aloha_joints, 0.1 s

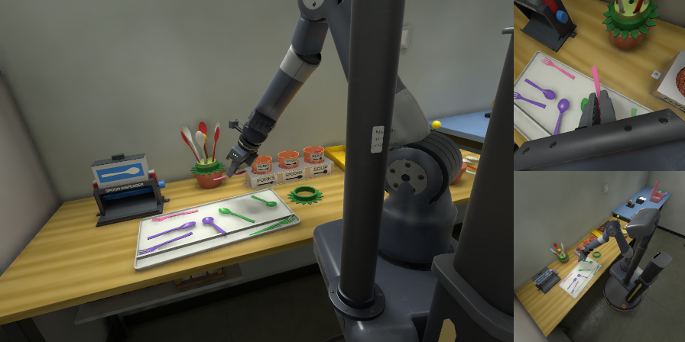R joints -41 36 99 52 15 -68, 432 382 127, 29 52 -80, 87 -49 0, 7. Torso joints 468. Base. Camera -375 298 468, 92 0 -39, -4 -99 -9
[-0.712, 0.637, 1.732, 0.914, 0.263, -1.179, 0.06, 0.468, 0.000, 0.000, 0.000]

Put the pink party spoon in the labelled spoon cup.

[-0.655, 0.570, 1.756, 0.506, 0.288, -0.695, 0.05, 0.468, 0.000, 0.000, 0.000]
